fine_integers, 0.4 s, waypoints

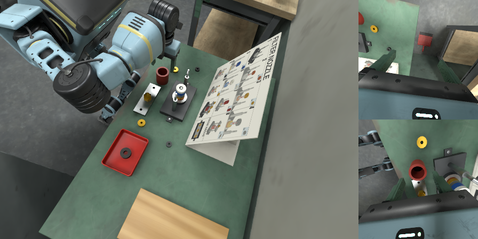R 452 -63 98, 1 0 -100, 100 5 1, 72. L 487 221 197, 0 0 -100, 0 100 0, 110. Base. Camera 674 -513 650, -10 43 -90, 90 43 10
45165,-6278,9770,21686,22686,86,7156,48704,22082,19684,-20,31412,-7,11000,0,0,0

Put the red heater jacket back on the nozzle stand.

45005,-6202,5056,21692,22711,60,7156,48719,22082,19675,-22,31412,-2,11000,-4,-3,1
